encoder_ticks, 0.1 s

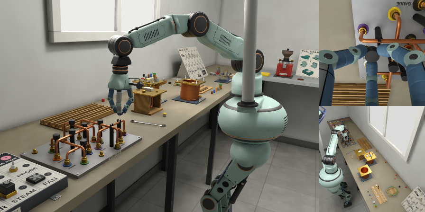R joints -60 56 51 -6 70 1, 334 578 971, 0 -1 -100, 50 87 -1, 17, tips 0 -16 146, 15 8 147, -15 8 146. Torso joints 303. Base. Camera -293 1450 1306, 44 -85 -28, -88 -47 5
1370,2689,2634,1985,2844,2064,17,0,-16,146,15,8,147,-15,8,146,303,0,0,2048

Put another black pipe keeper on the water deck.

1363,2720,2595,1987,2848,2070,3,0,-11,144,7,4,143,-9,5,143,304,0,0,2048
